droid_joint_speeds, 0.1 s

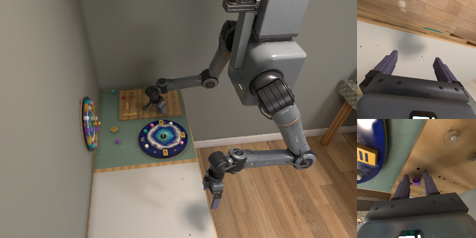R joints 6 12 6 75 -37 -98 169, 391 -377 33, -27 -23 -93, 64 -77 0, 37. L joints -37 10 6 135 11 -93 -6, 246 348 171, 9 18 -98, -8 98 18, 94. Torso joints 775. Base. Camera 499 887 1233, -12 -69 -71, -99 15 3

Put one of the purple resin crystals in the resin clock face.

[0.00, 0.00, 0.00, 0.00, 0.00, 0.00, 0.00, 1.00, 0.00, 0.00, 0.00, 0.00, 0.00, 0.00, 0.00, 0.00, 0.000, 0.000, 0.000, 0.00]
